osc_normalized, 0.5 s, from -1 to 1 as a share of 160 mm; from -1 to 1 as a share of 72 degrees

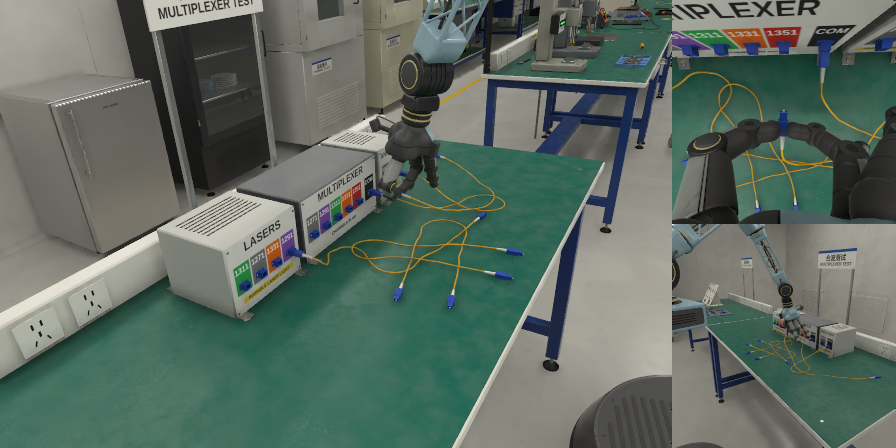R 750 -42 100, 22 -5 -97, -33 -94 -2, 5, tips 0 -16 157, 30 126 155, 0 12 160, -30 112 168. Camera 515 1005 585, 31 -83 -46, -95 -32 -7

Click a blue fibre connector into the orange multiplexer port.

[0.255, 0.190, -0.163, -0.020, 0.079, 0.006, 1.00, 0.000, 0.000, 0.000, 0.000, 0.000, 0.000, 0.000, 0.000, 0.000, 0.000, 0.000, 0.000]
